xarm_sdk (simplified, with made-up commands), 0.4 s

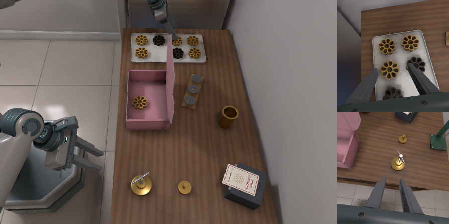R 543 -332 191, 50 0 -86, -1 -100 0, 35. L 829 371 83, 49 -1 -87, 0 -100 1, 79. Base. Camera 695 -633 949, 8 53 -85, 100 -5 6
right.set_servo_cartesian([543.2, -331.8, 191.0, 180.0, -30.1, -0.4])
right.set_gripper_position(236)
left.set_servo_cartesian([828.8, 370.5, 83.5, 179.5, -29.4, 0.1])
left.set_gripper_position(524)
base.move(0.0, 0.0, 0.0)

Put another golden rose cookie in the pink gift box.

right.set_servo_cartesian([543.0, -332.0, 190.9, 180.0, -30.1, -0.4])
left.set_servo_cartesian([844.3, 381.8, 69.1, 179.9, -30.0, 0.0])
base.move(0.1, 0.1, 0.0)
